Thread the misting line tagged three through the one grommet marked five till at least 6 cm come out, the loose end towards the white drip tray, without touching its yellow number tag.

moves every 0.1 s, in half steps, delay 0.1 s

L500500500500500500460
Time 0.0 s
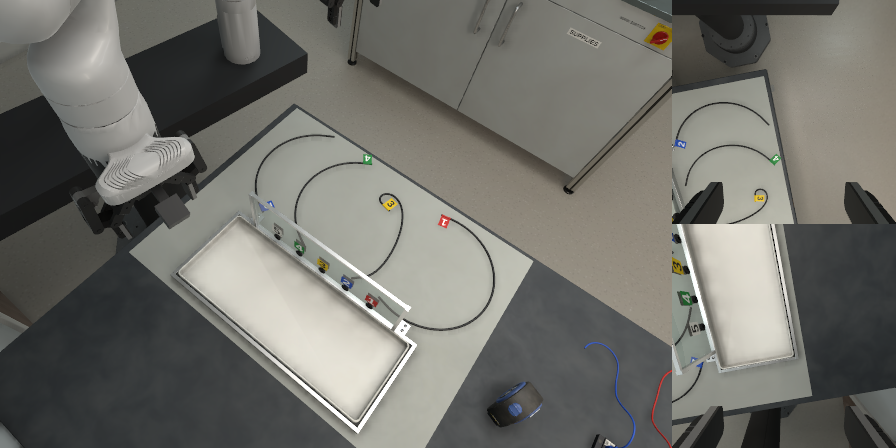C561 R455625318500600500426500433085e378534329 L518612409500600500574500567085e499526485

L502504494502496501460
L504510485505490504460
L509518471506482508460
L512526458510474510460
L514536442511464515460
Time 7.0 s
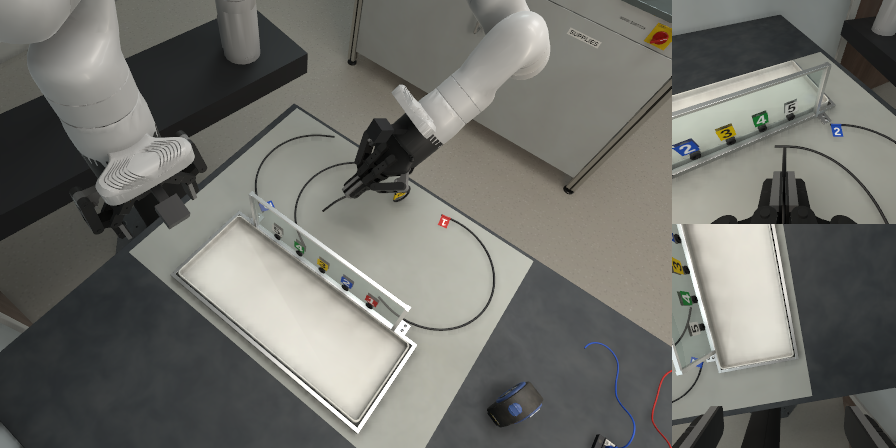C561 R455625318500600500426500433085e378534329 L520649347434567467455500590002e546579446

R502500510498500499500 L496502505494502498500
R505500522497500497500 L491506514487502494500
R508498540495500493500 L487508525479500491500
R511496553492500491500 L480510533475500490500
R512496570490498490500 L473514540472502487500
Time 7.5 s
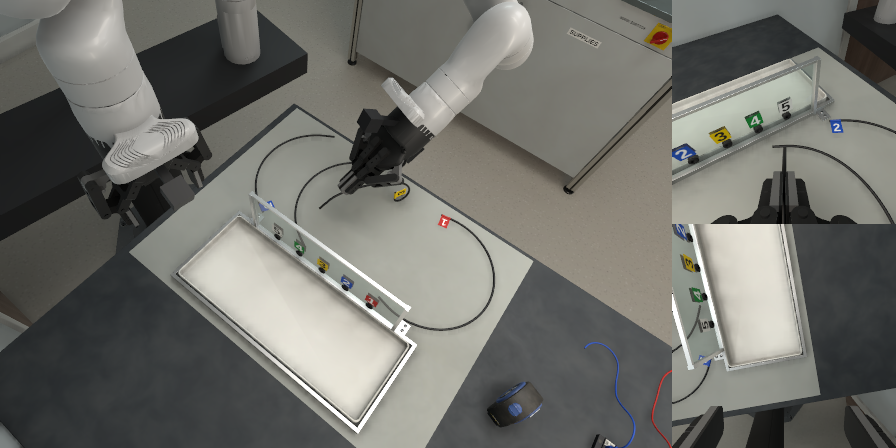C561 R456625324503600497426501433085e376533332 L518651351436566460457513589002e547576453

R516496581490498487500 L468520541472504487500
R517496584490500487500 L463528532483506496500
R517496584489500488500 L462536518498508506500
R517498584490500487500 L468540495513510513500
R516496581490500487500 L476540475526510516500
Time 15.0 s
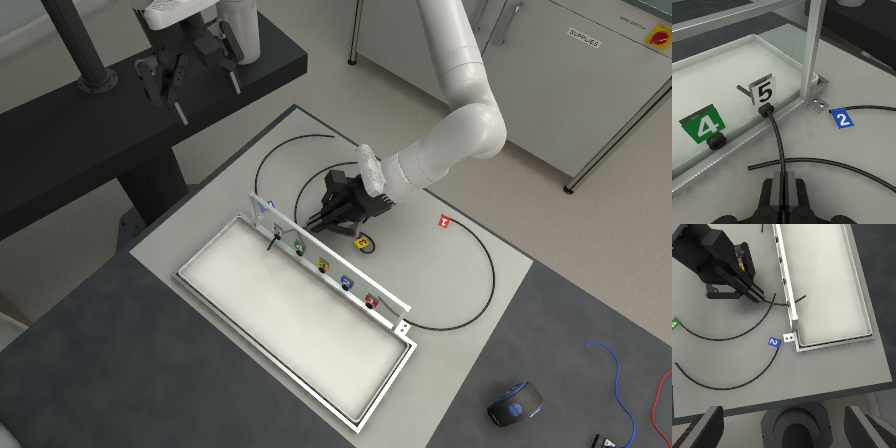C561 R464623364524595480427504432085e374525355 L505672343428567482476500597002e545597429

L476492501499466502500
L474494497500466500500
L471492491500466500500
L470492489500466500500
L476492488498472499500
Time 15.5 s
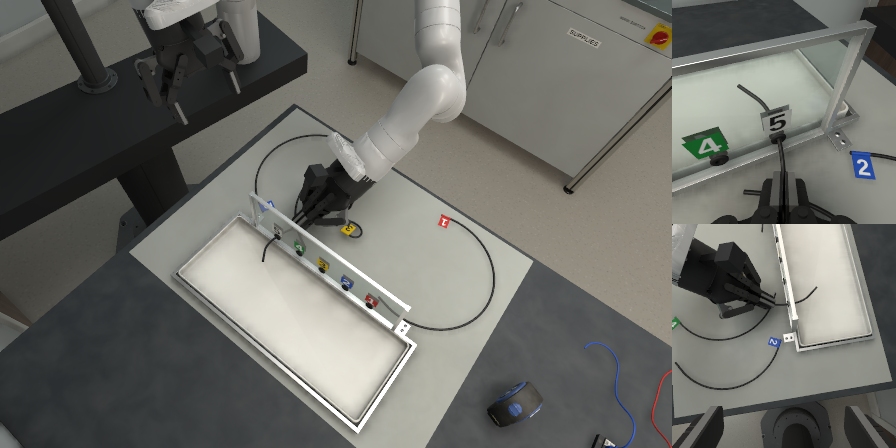C561 R464623364524595480427504432085e374525355 L498671342437567461447499585002e548585443

L482494490498480499500
L491496495500488500500
hold
L498500499
hold
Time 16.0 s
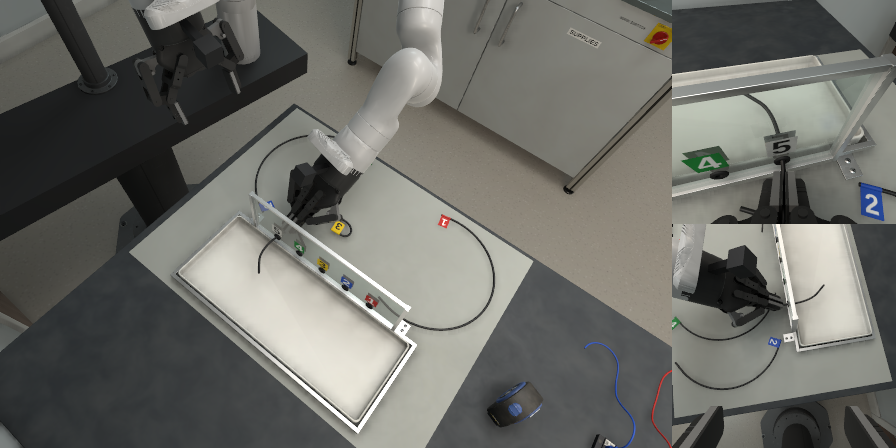C561 R464623364524595480427504432085e374525355 L495669340443567453436500577002e546578447

hold
hold
L500500500500500500514
hold
hold
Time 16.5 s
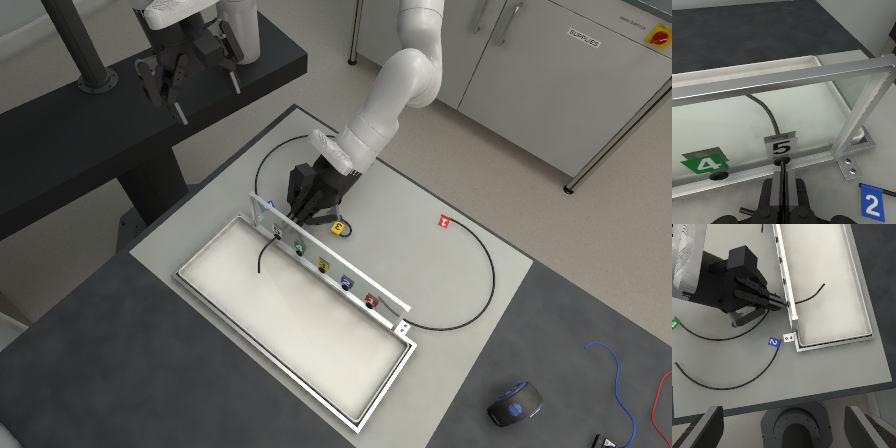C561 R464623364524595480427504432085e374525355 L495669340443567453437500577002e546579447

hold
hold
hold
L502492501
L506476508
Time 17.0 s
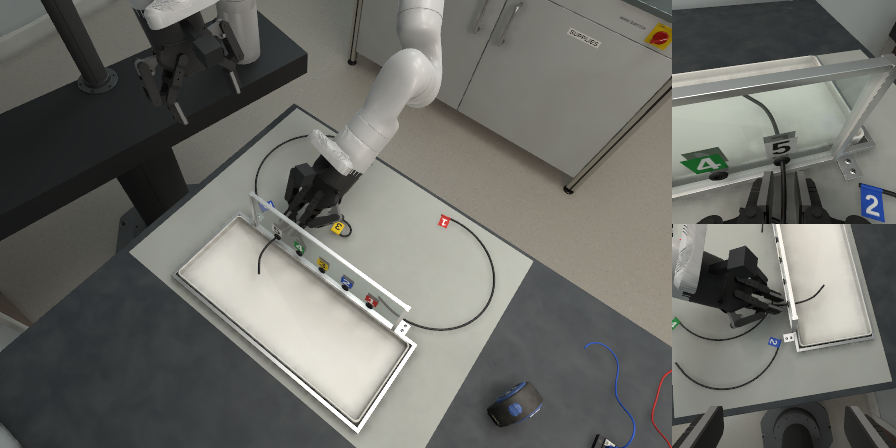C561 R464623364524595480427504432085e374525355 L495669340443567453437500577016e546579447

L513452516500500500540
L518432525500500500540
L523418532500500500540
L526414534500500500540
L524422530500500500533
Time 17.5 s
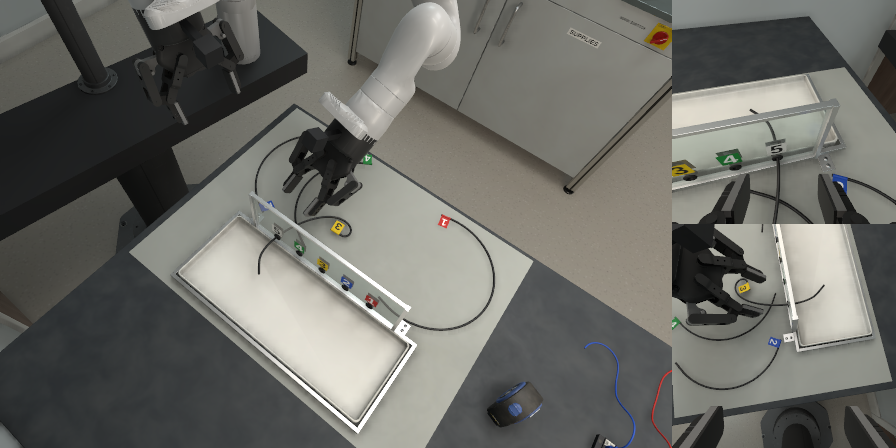C561 R464623364524595480427504432085e374525355 L499653346443567453436500577056e544569455

L517438524
L512460517
L506482508
hold
hold
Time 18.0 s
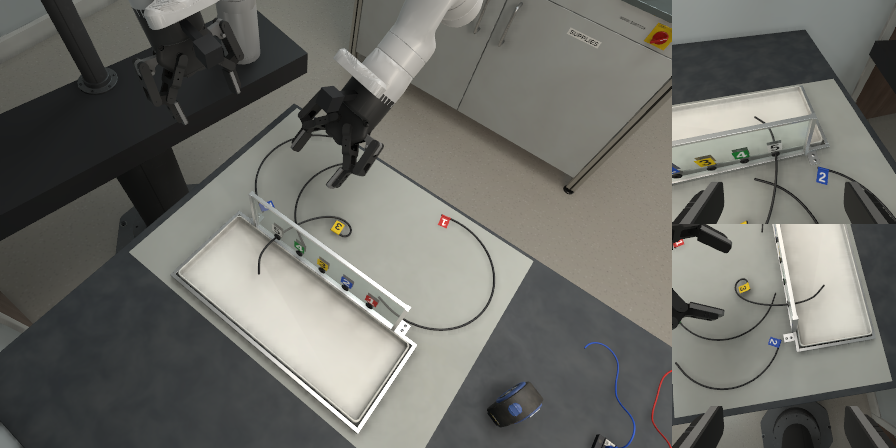C561 R464623364524595480427504432085e374525355 L503641351443567452436501577085e540561463

hold
hold
hold
hold
hold
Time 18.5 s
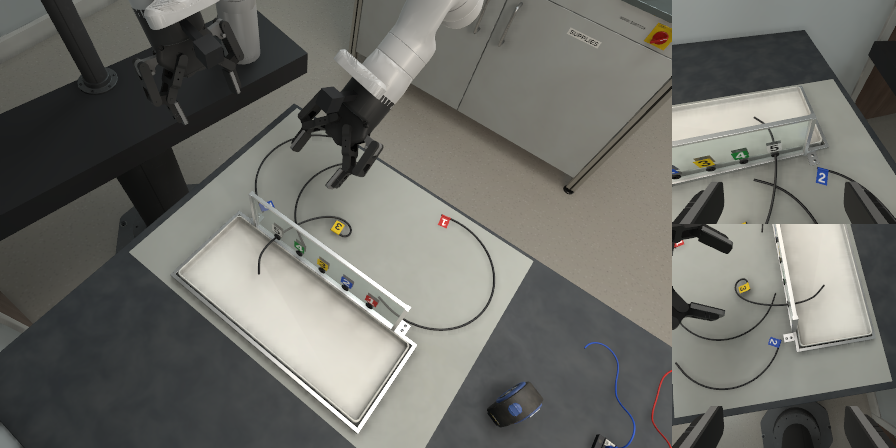C561 R464623364524595480427504432085e374525355 L503641351443567453436500577085e540561463

hold
hold
hold
hold
hold
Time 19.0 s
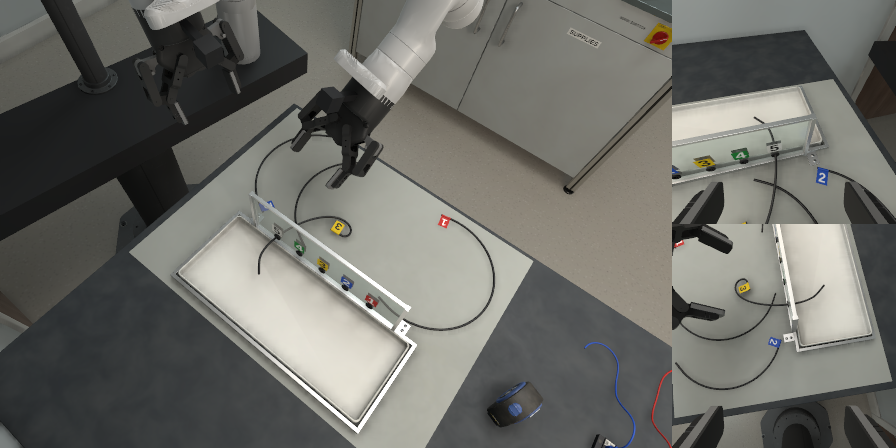C561 R464623364524595480427504432085e374525355 L503641351443567453436500577085e540561463

done
